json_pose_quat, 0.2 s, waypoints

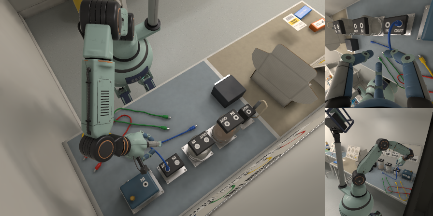R 483 -166 220, 15 59 -79, -51 -64 -58, 30, tips 0 -23 147, 20 11 147, -20 11 146. Base. Camera 670 -241 991, -35 22 -91, 56 83 -2
{"arm": {"position": [0.483, -0.166, 0.220], "rotation": [0.323, -0.906, 0.273, 0.016], "gripper": 0.030, "thumb": [0.000, -0.023, 0.147], "index": [0.020, 0.011, 0.147], "middle": [-0.020, 0.011, 0.146]}, "base": [0.000, 0.000, 0.000]}

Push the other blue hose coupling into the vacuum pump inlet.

{"arm": {"position": [0.460, -0.138, 0.218], "rotation": [0.331, -0.932, 0.139, -0.046], "thumb": [0.000, -0.023, 0.146], "index": [0.020, 0.012, 0.147]}}
